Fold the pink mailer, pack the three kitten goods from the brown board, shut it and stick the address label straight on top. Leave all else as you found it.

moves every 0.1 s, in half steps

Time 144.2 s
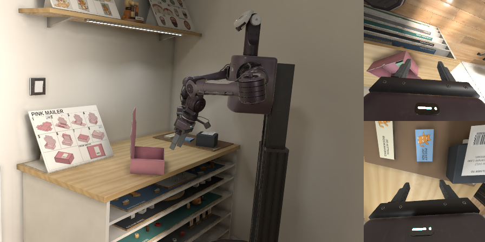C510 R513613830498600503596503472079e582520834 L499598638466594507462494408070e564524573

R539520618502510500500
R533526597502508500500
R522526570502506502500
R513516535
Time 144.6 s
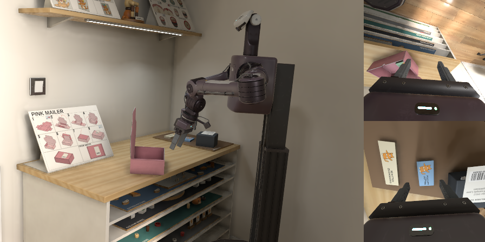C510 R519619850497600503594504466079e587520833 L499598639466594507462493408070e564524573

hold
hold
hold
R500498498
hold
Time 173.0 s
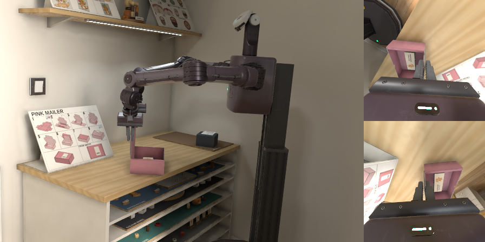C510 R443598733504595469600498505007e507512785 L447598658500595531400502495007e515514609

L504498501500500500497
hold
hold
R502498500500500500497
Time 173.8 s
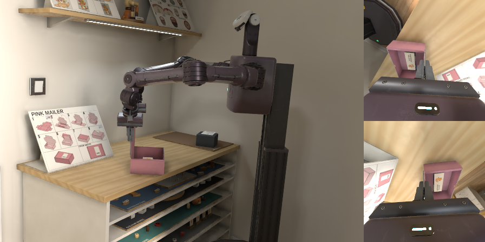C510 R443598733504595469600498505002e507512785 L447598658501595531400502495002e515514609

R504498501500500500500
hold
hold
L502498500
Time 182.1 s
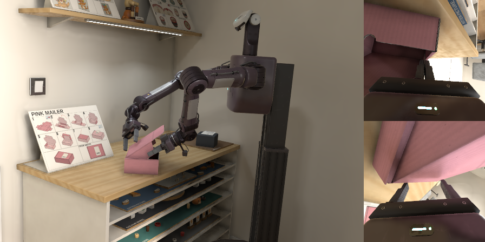C510 R442618704508564424559435452086e507533776 L467617670416554496509507401002e514522610

R512510500 L504500501500502498516
hold
hold
hold
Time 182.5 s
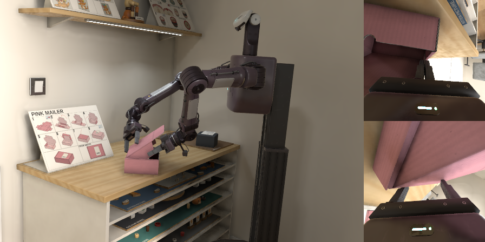C510 R443619704508564424559435452086e507533777 L467617670416554496508506401002e514521610

hold
hold
L504496501
L518488500
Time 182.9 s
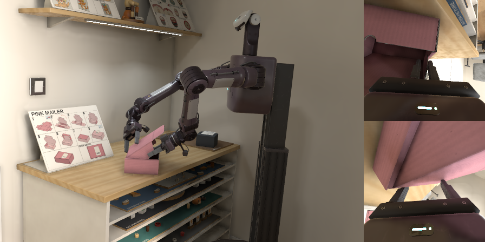C510 R443619704508564424559435452086e507533777 L467617670416555497508507401018e514521610

L533480499
L546474497498502500500
L550472494495506497494
L539474490491512496500
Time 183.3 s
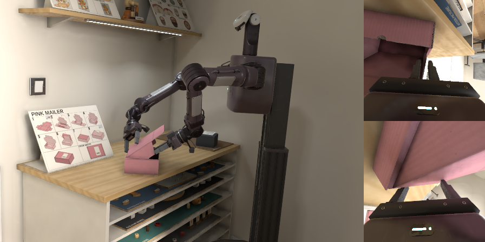C510 R443619704508564424559435452086e507533777 L475613670417555498507506400018e515518607

Re498506489 L526482483489518494494e519472469
L520484482487520491500e543498439
L519482477487518491500e556512424
L519480477487520493496e556502436
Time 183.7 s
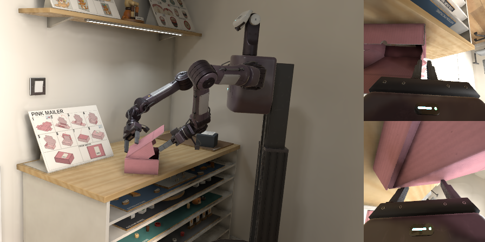C510 R443619704508564424559435452086e507533777 L481608666421561503493496400012e523515597

L519480479487520495500e548490453
L520480482485520493496
Re500502492 L520472482480526488500e578496438
L521460478475536485500e593494435
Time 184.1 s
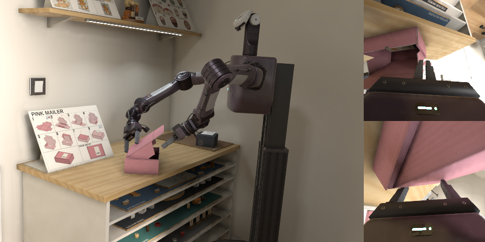C510 R443620705508564424559435452086e507533777 L484603662426567509475485404007e537513585

L522452472471542484497
L515450489467546481500
L501448515462550478500
L488446536458554475500e426436554
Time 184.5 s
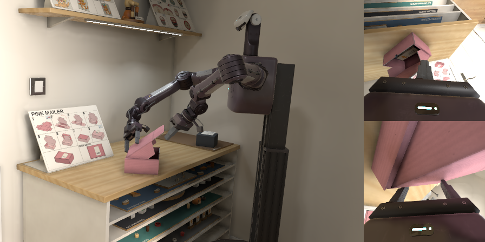C510 R443619704508564424559435452086e507533776 L487592660440579516441470425000e544505581

L479446561453560472500
L477450581451562472500
L479462602462550478500
L482478617473536484500e415458646
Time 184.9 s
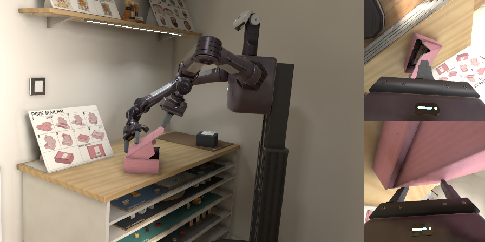C510 R443620704508564424559435452086e507533776 L482582676463592508411467469000e523490604

L489500622478530487500e428478651
L494514617480528488500e444498644
L497520593484522491500e463508619
L501520566489516494500e480510588
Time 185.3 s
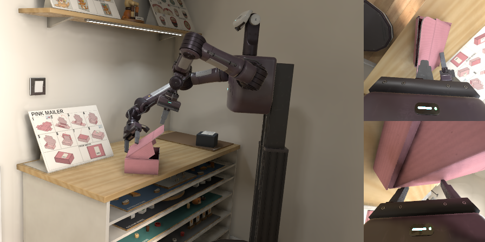C510 R443619705508564424559435452086e507533777 L480584698472596501404472491000e511488634

L504528531
L509538506
R505502497 L519548496
R502506498 L529556498
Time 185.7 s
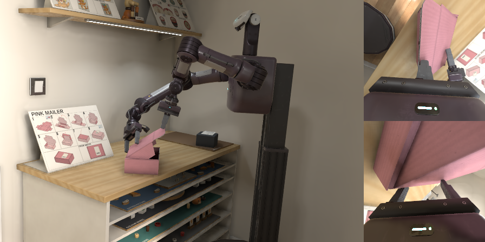C510 R443620705508564424559435452086e507533777 L481593705474597499403474497000e509492640

R502510500 L531562500
R502514498 L531566500
R502516498 L529568500e491538516
R502516498 L527570499e492538521
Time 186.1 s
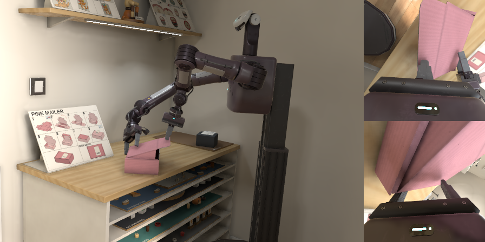C510 R443623704508564424559435452086e507536774 L488607705474597499403474496000e506500644

R504516501 L523570499499502504500
R504514499 L516570499500502508500
R502508498 L506562499500500512500
R504504499 L496552497500500512500
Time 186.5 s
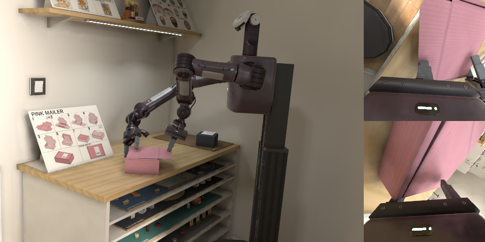C510 R443627704508564424559435452086e507538772 L490622705469595499405469497000e505510649

R504502501 L486538497
L486526497500500500500
R502494498 L507506497500500490500e500498498
R502486498 L537486499500500480528
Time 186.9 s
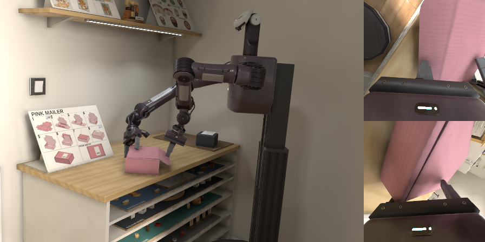C510 R443627705508564424559435452086e507539772 L489627705469595499405469498000e505513650

R502476498 L566468499502498472500
R504472499 L576454499502498470500
R504470499 L553444499501500476500
R504474499 L525448499499500484500
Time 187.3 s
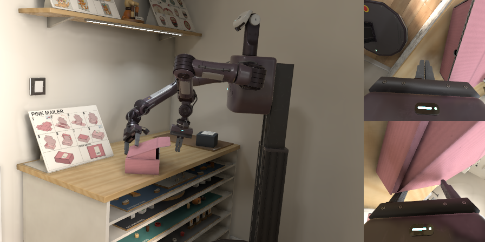C510 R443622705508564424559435452086e507535776 L502619705488599500401488497009e505509644

R502484500 L506468499500500492500
hold
R504498499
hold
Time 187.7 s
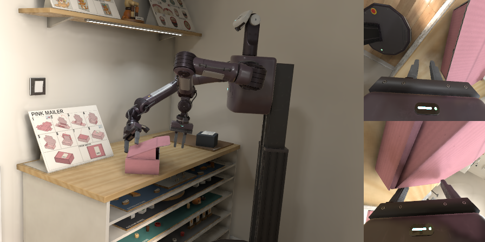C510 R443620705508564424559435452086e507534777 L503615705491600500400491497028e505507643

hold
hold
hold
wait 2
R502500498
